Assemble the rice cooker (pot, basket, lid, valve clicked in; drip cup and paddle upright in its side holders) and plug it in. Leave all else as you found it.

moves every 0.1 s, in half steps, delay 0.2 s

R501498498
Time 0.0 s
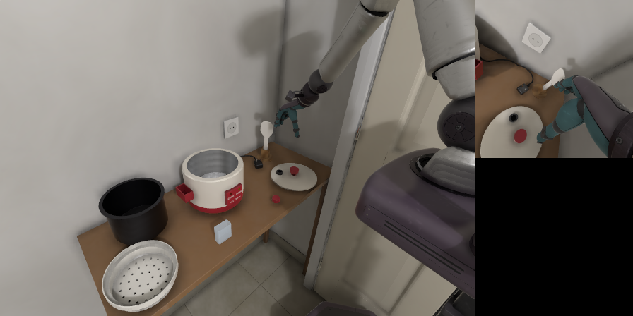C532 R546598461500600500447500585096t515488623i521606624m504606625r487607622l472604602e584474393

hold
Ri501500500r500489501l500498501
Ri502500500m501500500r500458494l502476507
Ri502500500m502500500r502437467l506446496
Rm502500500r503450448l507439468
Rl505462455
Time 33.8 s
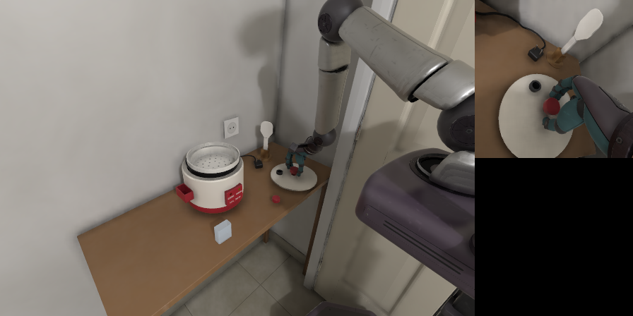C532 R556640449500600500463500593042t515517625i524574625m507575625r490540566l478539559e558503406

Rt500505500i500495500m500495500
Rt500505500i500495500m500495500
Rt500501500i500499500m500499500
Rt501513497i499495499m499495498r500500499l501500499
Rt502525493i498490497m499490496r500500497l501500497
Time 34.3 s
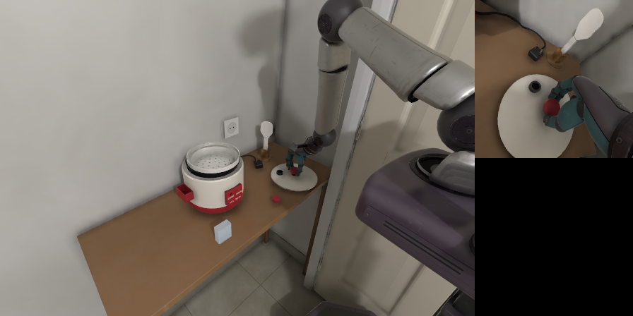C532 R556640449500600500463500593033t515521625i524569626m507569626r490540566l478539559e558503406

R501500498t503532489i498485495m499486494
Rt503530490m500486494r500500497l501500497
Rt503531489i498483495m500484494r500500497
R501500498l500501498
Rr500500497l500500498
hold
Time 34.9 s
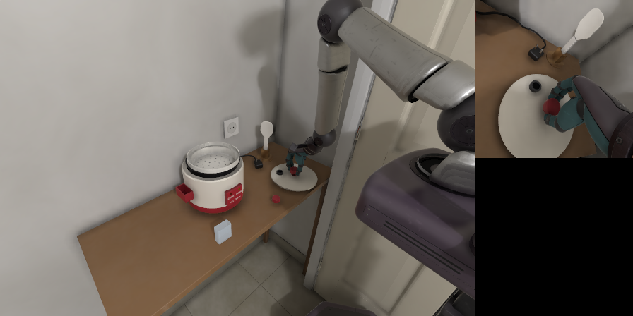C532 R556640449500600500463500593029t515524624i524568625m506568625r490540560l479540554e558503405

Rr500501497l500501498
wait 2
R499480497r500501499l500501499
R497458496
R483426489500496500500
R469402482500494500500r499501499l500500499
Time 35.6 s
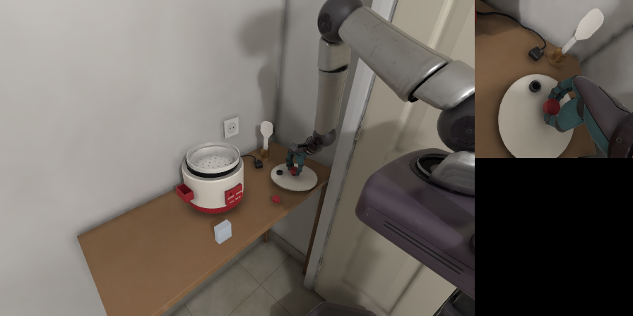C532 R556638449501600500463500593029t515524624i524568625m506569625r490541557l478542552e558501405

R452386471500490500500
R441380466500490500500
R435380461500488500500
R431382459500488500500
R428384457499488502500
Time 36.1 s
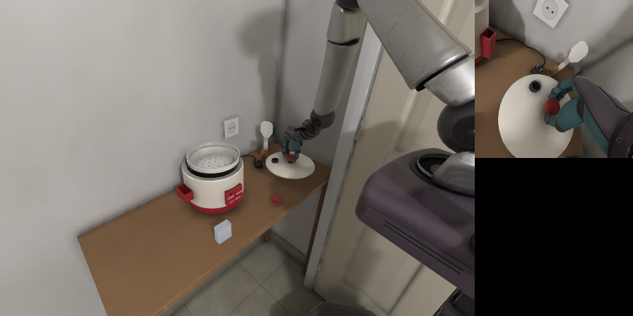C532 R547617444501600500458500591029t515524624i524568625m506568625r489542556l478542551e561482391

R423386457499486502500
R420390455499486502500
R413396454500486500500
R405406453500486500500
R395416452500486500500
